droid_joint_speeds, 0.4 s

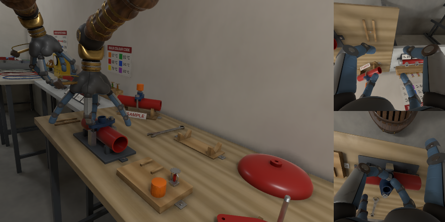R joints 20 55 -116 91 52 -70 31, 490 46 975, -1 0 -100, 57 82 -1, 12, tips 0 -16 163, 126 0 172, 2 16 162, -124 0 173. L joints -63 49 127 123 -16 -75 -120, 500 406 1087, 39 15 -91, -70 69 -19, 110, tips 0 65 179, 64 0 179, 0 -65 179, -65 0 178. Torso joints 722. Base. Camera 199 -593 1238, 69 67 -29, 71 -69 9

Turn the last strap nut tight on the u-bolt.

[0.04, -0.08, 0.08, -0.02, -0.05, -0.07, 0.39, 1.00, 0.000, 0.002, -0.002, -0.017, 0.000, 0.008, 0.000, 0.000, 0.000, 0.012, 0.000, 0.005, 0.00, 0.00, 0.00, 0.00, 0.00, 0.00, 0.00, 0.44, 0.000, 0.000, 0.000, 0.000, 0.000, 0.000, 0.000, 0.000, 0.000, 0.000, 0.000, 0.000, 0.000, 0.000, 0.000, 0.000]
